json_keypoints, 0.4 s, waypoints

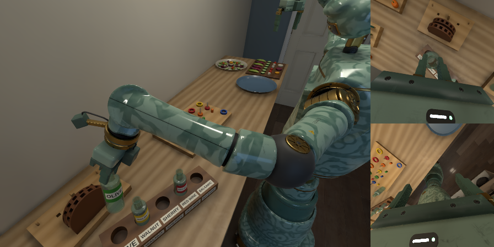R 310 -302 462, 0 0 -100, -56 -83 0, 110. L 453 697 284, 32 29 -90, 34 -92 -18, 25. Base. Camera 131 814 653, 47 -64 -61, -82 -58 -2
{"right": {"points": [309.4, -301.9, 581.5, 346.0, -247.8, 461.7, 273.2, -355.5, 461.4]}, "left": {"points": [414.6, 661.5, 391.7, 460.9, 676.3, 279.8, 445.6, 717.4, 287.8]}, "base": [0.0, 0.0, 0.000]}

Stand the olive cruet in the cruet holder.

{"right": {"points": [309.6, -302.3, 581.3, 346.1, -248.2, 461.5, 273.3, -355.9, 461.2]}, "left": {"points": [412.5, 688.2, 285.0, 457.1, 708.0, 174.0, 445.4, 739.9, 180.4]}, "base": [-0.1, 0.1, 0.000]}
